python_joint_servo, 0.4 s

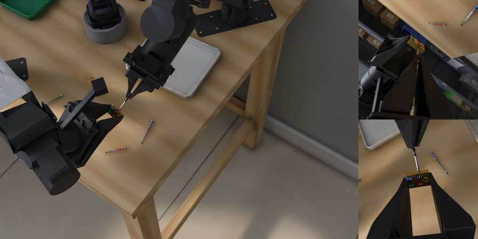R joints 22 21 106 60 44 85, 300 -38 890, -36 63 -69, 90 43 -7, 30. L joints 42 -7 122 21 72 17, 285 5 919, 27 -67 -69, 61 67 -42, 4. Camera 826 -34 1676, -51 12 -85, 28 96 -3
right.servo_j([0.384, 0.374, 1.853, 1.055, 0.769, 1.480])
right.gripper.move(0.030)
left.servo_j([0.741, -0.121, 2.136, 0.364, 1.252, 0.298])
left.gripper.move(0.004)

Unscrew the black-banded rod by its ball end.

right.servo_j([0.382, 0.374, 1.853, 1.054, 0.778, 1.479])
right.gripper.move(0.020)
left.servo_j([0.646, -0.126, 2.237, 0.296, 1.179, 1.104])
left.gripper.move(0.000)
